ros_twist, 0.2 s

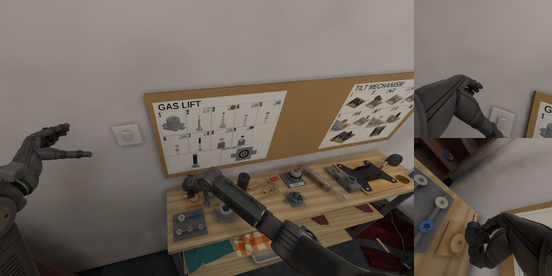R 571 -45 90, 35 -19 -92, 40 92 -4, 37, tips 13 11 104, 21 61 105, 5 61 105, -8 34 49, -18 34 44. L 503 235 474, 71 -60 -36, -70 -59 -41, 81, tips 13 10 103, 18 -89 104, 3 -89 105, -11 -90 102, -24 -88 86. Base. Camera 139 -17 716, 77 -17 -61, -21 -98 0

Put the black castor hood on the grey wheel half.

right_twist: {linear: {x: -0.127, y: -0.177, z: 0.090}, angular: {x: 0.05, y: 0.01, z: -0.22}}
right_gripper: {position: 0.023}
right_thumb: {thumb_x: 0.000, thumb_y: 0.000, thumb_z: 0.000}
right_index: {index_x: 0.000, index_y: 0.000, index_z: 0.000}
right_middle: {middle_x: 0.000, middle_y: 0.000, middle_z: 0.000}
right_ring: {ring_x: 0.000, ring_y: 0.005, ring_z: -0.008}
right_little: {little_x: -0.002, little_y: 0.005, little_z: -0.003}
left_twist: {linear: {x: 0.000, y: 0.000, z: 0.000}, angular: {x: 0.00, y: 0.00, z: 0.00}}
left_gripper: {position: 0.081}
left_thumb: {thumb_x: 0.000, thumb_y: 0.000, thumb_z: 0.000}
left_index: {index_x: 0.000, index_y: 0.000, index_z: 0.000}
left_middle: {middle_x: 0.000, middle_y: 0.000, middle_z: 0.000}
left_ring: {ring_x: 0.000, ring_y: 0.000, ring_z: 0.000}
left_little: {little_x: 0.000, little_y: 0.000, little_z: 0.000}
cmd_vel: {linear: {x: 0.000, y: 0.000}, angular: {z: 0.00}}
